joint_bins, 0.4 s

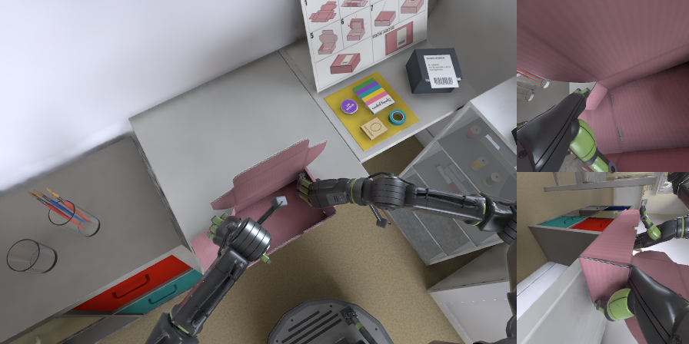R joints 34 51 -52 114 46 -38 -54, 514 -149 26, 78 -6 -62, 1 100 -8, 5, tips 16 39 124, 20 58 123, 4 58 124, -12 57 121, -27 60 109. L joints 61 26 -68 103 46 -102 84, 461 78 32, -28 -9 -95, -90 -31 30, 96, tips 14 36 107, 20 -126 109, 4 -128 110, -12 -125 110, -29 -120 90. Torso joints 388. Base. Camera 286 116 903, 34 -17 -92, -49 -87 -2

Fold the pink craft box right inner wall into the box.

120 126 128 125 113 140 127 0 128 128 128 128 128 128 128 128 128 128 128 128 128 128 128 128 128 128 127 128 128 128 255 128 128 128 128 128 128 128 128 128 128 128 128 128 128 128 128 128 128 128
